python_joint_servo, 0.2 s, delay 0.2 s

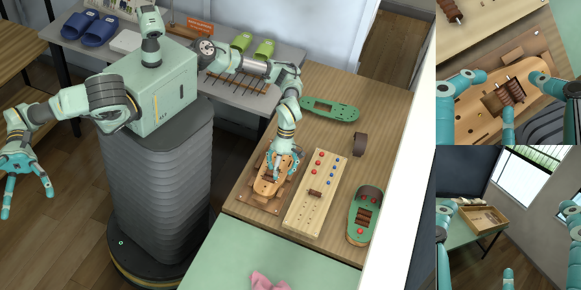R joints 145 15 63 137 69 135 94, 206 -621 1342, 77 -63 -7, -64 -77 -1, 142, tips 0 -82 147, 71 41 147, -71 41 147. L joints 56 49 -58 119 -139 102 -44, 465 180 905, 18 -30 -94, 26 -91 34, 64, tips 0 39 146, 36 -21 147, -34 -20 147. Torso joints 374. Base. Camera 964 -829 2268, -41 52 -75, 76 65 4
right.servo_j([2.532, 0.260, 1.107, 2.393, 1.212, 2.362, 1.648])
right.gripper.move(0.142)
right.move_thumb(0.000, -0.082, 0.147)
right.move_index(0.071, 0.041, 0.147)
right.move_middle(-0.071, 0.041, 0.147)
left.servo_j([0.976, 0.851, -1.006, 2.070, -2.435, 1.772, -0.762])
left.gripper.move(0.064)
left.move_thumb(0.000, 0.039, 0.146)
left.move_index(0.036, -0.021, 0.147)
left.move_middle(-0.034, -0.020, 0.147)
torso.move(0.374)
base.move(0.000, 0.000, 0.000)

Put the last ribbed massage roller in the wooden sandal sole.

right.servo_j([2.533, 0.260, 1.107, 2.394, 1.212, 2.362, 1.648])
left.servo_j([1.135, 0.753, -1.072, 1.725, -2.430, 1.758, -0.977])
left.gripper.move(0.063)
left.move_index(0.034, -0.020, 0.147)
